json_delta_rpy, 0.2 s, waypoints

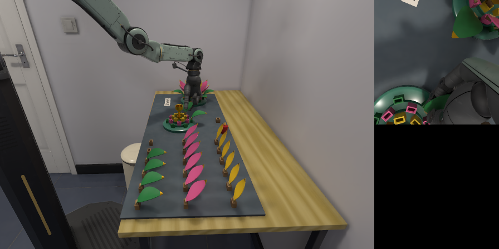R 587 -43 76, -64 -46 -62, 54 31 -79, 0, tips 20 48 148, 31 65 150, 8 63 150, -13 52 67. Base. Camera -52 -815 509, 56 68 -47, 77 -64 0

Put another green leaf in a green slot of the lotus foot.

{"arm": {"position": {"x": -0.2, "y": 0.4, "z": -5.5}, "rotation": {"roll": -0.4, "pitch": 0.0, "yaw": 0.5}, "thumb": {"thumb_x": 0.3, "thumb_y": 6.8, "thumb_z": -2.0}, "index": {"index_x": -0.9, "index_y": -2.2, "index_z": -1.6}, "middle": {"middle_x": -0.5, "middle_y": -3.9, "middle_z": -1.9}, "ring": {"ring_x": 0.0, "ring_y": 0.1, "ring_z": 0.0}}}
